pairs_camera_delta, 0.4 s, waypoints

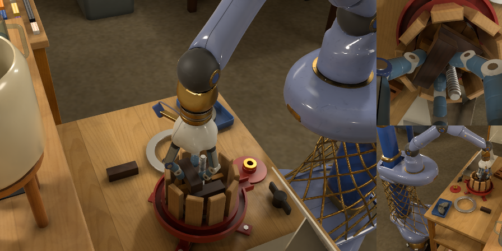R 10 91 909, -3 73 68, 92 -25 31, 30, tips 0 -27 147, 18 11 146, -18 11 146. Base. Camera 843, 3 -74 -68

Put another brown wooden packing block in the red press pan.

position x=+0 y=+10 z=+9 rotation rx=-0.1 ry=-0.1 rz=+0.1 grip=-15 thumb thumb_x=+0 thumb_y=+6 thumb_z=-2 index index_x=+1 index_y=-3 index_z=+0 middle middle_x=-1 middle_y=-3 middle_z=+0
